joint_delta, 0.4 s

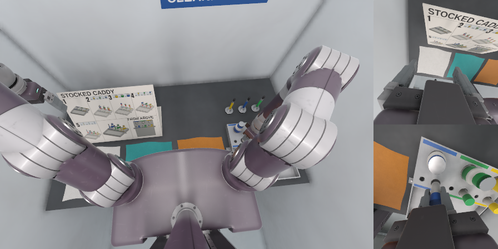R joints 40 10 65 103 13 2 -82, 239 -335 95, 0 1 -100, 50 -87 -1, 26. L joints 45 26 -7 109 0 52 -45, 336 463 342, 0 0 -100, 0 -100 0, 94. Torso joints 802. Base. Head -6 66. Camera 0 -6 855, 40 -4 -91, -10 -100 0

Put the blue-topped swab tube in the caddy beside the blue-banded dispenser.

R500499514488504500496488
